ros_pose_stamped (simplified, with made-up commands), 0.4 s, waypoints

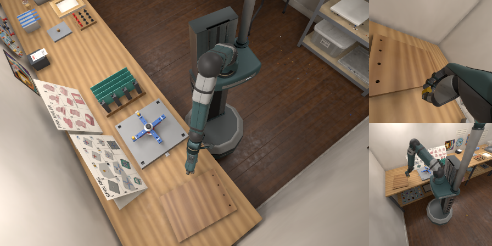R 451 -386 905, 2 -3 -100, 70 -71 3, 5, tips 15 35 124, 25 56 126, 6 55 125. Base. Camera 728 -453 2100, -41 10 -90, 40 91 -8
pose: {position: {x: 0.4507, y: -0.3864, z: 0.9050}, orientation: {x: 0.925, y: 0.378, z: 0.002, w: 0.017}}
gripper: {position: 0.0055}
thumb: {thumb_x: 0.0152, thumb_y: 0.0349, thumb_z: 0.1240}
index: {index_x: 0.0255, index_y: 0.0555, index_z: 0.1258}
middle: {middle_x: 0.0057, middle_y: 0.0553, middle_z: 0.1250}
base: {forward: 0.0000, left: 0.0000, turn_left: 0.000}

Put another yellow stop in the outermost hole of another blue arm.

pose: {position: {x: 0.3153, y: -0.4454, z: 0.9183}, orientation: {x: 0.966, y: 0.257, z: -0.005, w: 0.022}}
gripper: {position: 0.0000}
thumb: {thumb_x: 0.0180, thumb_y: 0.0550, thumb_z: 0.1163}
index: {index_x: 0.0215, index_y: 0.0427, index_z: 0.1207}
middle: {middle_x: 0.0054, middle_y: 0.0464, middle_z: 0.1206}
